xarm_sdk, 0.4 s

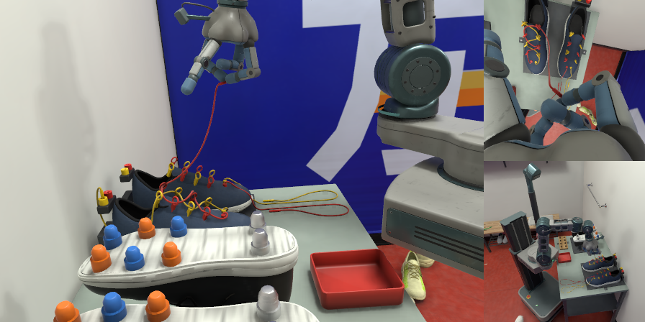R 500 218 309, 15 7 -99, 27 -96 -3, 82, tips 0 -125 137, 8 0 130, 0 -24 98, -8 0 130. Base. Camera -122 708 433, 72 -60 -34, -66 -75 -7
arm.set_servo_cartesian([500.1, 218.1, 309.3, -178.3, -9.6, 15.3])
arm.set_gripper_position(433)
arm.move_thumb(0.0, -124.6, 136.9)
arm.move_index(7.8, 0.0, 129.8)
arm.move_middle(0.0, -23.8, 98.0)
arm.move_ring(-7.9, 0.0, 129.5)
base.move(0.0, 0.0, 0.0)

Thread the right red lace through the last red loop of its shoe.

arm.set_servo_cartesian([498.7, 217.9, 306.8, -178.1, -9.5, 13.7])
arm.set_gripper_position(435)
arm.move_thumb(0.0, -126.1, 135.4)
arm.move_index(1.4, 0.0, 123.8)
arm.move_middle(0.0, -23.9, 97.9)
arm.move_ring(-1.8, 0.0, 124.5)
